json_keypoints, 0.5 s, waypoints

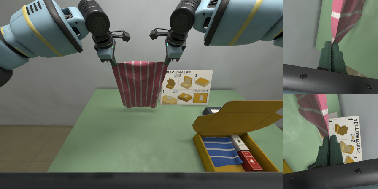R 572 -127 1245, 49 0 -87, 87 -1 49, 2. L 573 141 1238, 48 0 -87, -87 1 -48, 2. Base. Head 0 42. Camera 110 0 1439, 74 0 -67, 0 -100 0
{"right": {"points": [513.0, -127.1, 1349.4, 562.2, -126.9, 1239.4, 581.5, -127.1, 1250.3]}, "left": {"points": [515.3, 140.7, 1342.9, 563.6, 141.1, 1232.5, 583.1, 140.9, 1243.3]}, "base": [0.0, 0.0, 0.000], "head": [0.000, 0.732]}

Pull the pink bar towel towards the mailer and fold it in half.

{"right": {"points": [513.6, -132.2, 1357.0, 565.8, -132.5, 1248.5, 583.1, -132.6, 1258.6]}, "left": {"points": [514.0, 136.6, 1350.6, 565.5, 137.0, 1241.8, 582.8, 137.1, 1251.8]}, "base": [-0.1, 0.0, 0.000]}
